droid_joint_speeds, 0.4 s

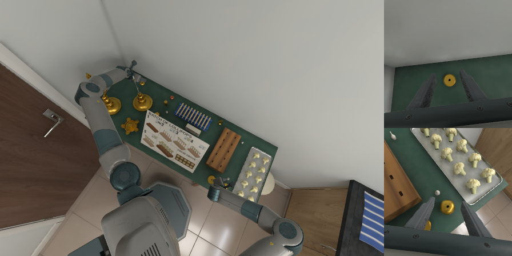R joints 94 4 -130 122 -131 77 -37, 510 -24 73, 49 -10 -87, -20 -98 0, 68. L joints 85 95 -127 61 124 -24 -16, 360 952 62, 42 28 -86, 55 -83 0, 60. Torso joints 778. Base. Camera 214 106 1227, 24 25 -94, 87 -49 9

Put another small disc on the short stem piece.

[0.00, 0.00, 0.00, 0.00, 0.00, 0.00, 0.00, 0.47, -0.11, -0.21, -0.37, -0.17, 1.02, 0.21, -0.70, 0.53, 0.000, 0.000, 0.000, 0.000]
